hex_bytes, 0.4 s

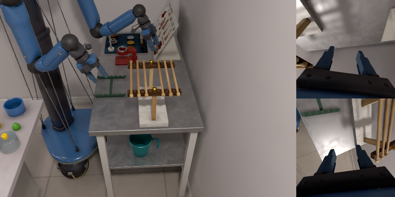R -229 749 988, 48 88 3, 88 -48 5, 54. L 51 773 1339, 43 89 -16, 36 0 93, 60. Base. Camera 989, 1 67 74, 100 -1 0

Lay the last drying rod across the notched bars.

7ED75C7D28008008005D38008008008008008005C8800800800
